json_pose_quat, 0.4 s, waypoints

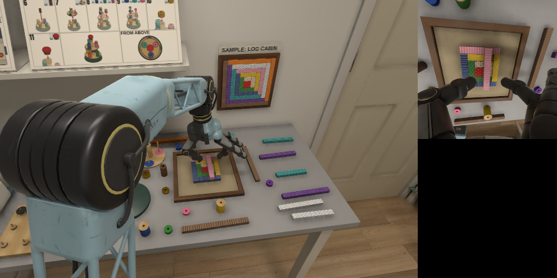R 708 -11 76, 5 -11 -99, 37 -92 12, 50, tips 0 -34 162, 30 123 159, 0 39 168, -30 123 159. Camera 92 -165 679, 75 19 -63, 25 -97 1
{"arm": {"position": [0.708, -0.011, 0.076], "rotation": [0.059, 0.980, 0.191, 0.012], "gripper": 0.050, "thumb": [0.000, -0.034, 0.162], "index": [0.030, 0.123, 0.159], "middle": [0.000, 0.039, 0.168], "ring": [-0.030, 0.123, 0.159]}}

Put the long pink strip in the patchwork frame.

{"arm": {"position": [0.714, -0.012, 0.062], "rotation": [0.033, 0.981, 0.192, 0.006], "gripper": 0.033, "thumb": [0.000, -0.032, 0.158], "index": [0.030, 0.124, 0.157], "middle": [0.000, 0.023, 0.160], "ring": [-0.030, 0.124, 0.157]}}
